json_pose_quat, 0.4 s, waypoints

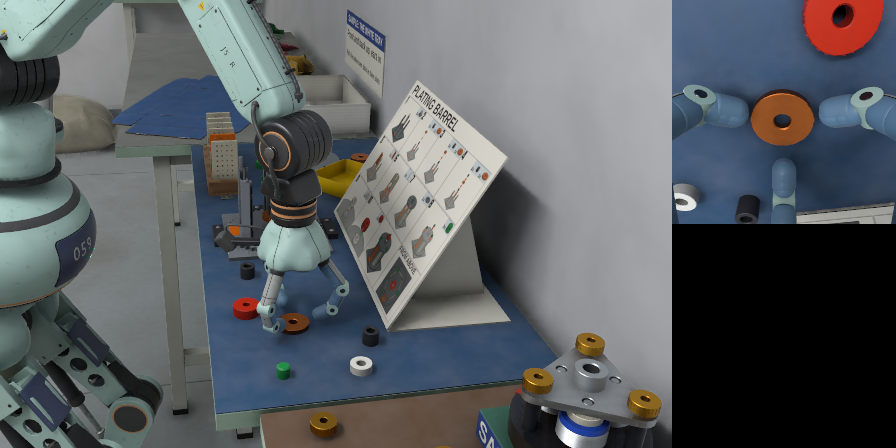R 459 -222 15, 1 0 -100, 41 91 0, 51, tips 0 -34 134, 29 17 134, -29 17 135. Base. Camera 585 -1061 556, -8 90 -43, 99 10 3
{"arm": {"position": [0.459, -0.222, 0.015], "rotation": [0.003, 0.210, 0.978, 0.000], "gripper": 0.051, "thumb": [0.000, -0.034, 0.134], "index": [0.029, 0.017, 0.134], "middle": [-0.029, 0.017, 0.135]}, "base": [0.000, 0.000, 0.000]}

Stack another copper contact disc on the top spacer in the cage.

{"arm": {"position": [0.459, -0.221, -0.001], "index": [0.029, 0.017, 0.135]}}
